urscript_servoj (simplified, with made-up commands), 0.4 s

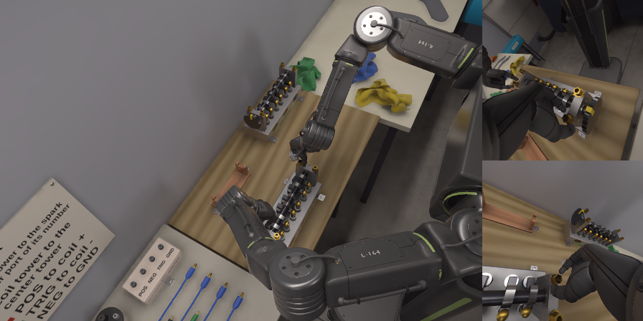R joints 102 9 -128 102 73 -69 133, 474 -29 160, -17 11 -98, 80 -57 -21, 14, tips 12 20 105, 13 57 105, 5 37 56, -9 35 50, -18 34 46. L joints 95 44 -122 86 124 -61 -96, 489 227 159, 11 19 -98, 52 83 22, 15, tips 13 -20 104, 13 -59 105, 6 -37 56, -8 -34 51, -18 -33 46. Torso joints 865. Base. Camera 275 560 1108, 33 -45 -83, -88 -46 -10
right: servoj([1.7728, 0.1636, -2.2349, 1.7794, 1.2679, -1.1960, 2.3276])
right: rq_move(211)
right: set_thumb([0.012, 0.020, 0.105])
right: set_index([0.013, 0.057, 0.105])
right: set_middle([0.005, 0.037, 0.056])
right: set_ring([-0.009, 0.035, 0.050])
right: set_little([-0.018, 0.034, 0.046])
left: servoj([1.6589, 0.7684, -2.1353, 1.4981, 2.1654, -1.0732, -1.6770])
left: rq_move(208)
left: set_thumb([0.013, -0.020, 0.104])
left: set_index([0.013, -0.059, 0.105])
left: set_middle([0.006, -0.037, 0.056])
left: set_ring([-0.008, -0.034, 0.051])
left: set_little([-0.018, -0.033, 0.046])
set_torso([0.865])
set_base([0.000, 0.000, 0.0000])

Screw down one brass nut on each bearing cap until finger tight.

right: servoj([1.7579, 0.3427, -2.2310, 1.8696, 1.0235, -0.8429, 1.4958])
right: rq_move(212)
right: set_thumb([0.013, 0.021, 0.105])
right: set_index([0.012, 0.057, 0.105])
right: set_middle([0.005, 0.037, 0.061])
right: set_ring([-0.009, 0.034, 0.054])
right: set_little([-0.017, 0.033, 0.048])
left: servoj([1.7314, 0.9079, -2.2188, 1.7245, 1.8659, -0.6607, -0.5918])
left: rq_move(211)
left: set_thumb([0.013, -0.021, 0.105])
left: set_index([0.013, -0.058, 0.105])
left: set_middle([0.006, -0.037, 0.062])
left: set_ring([-0.008, -0.034, 0.054])
left: set_little([-0.018, -0.033, 0.049])
set_base([0.000, 0.000, 0.0001])
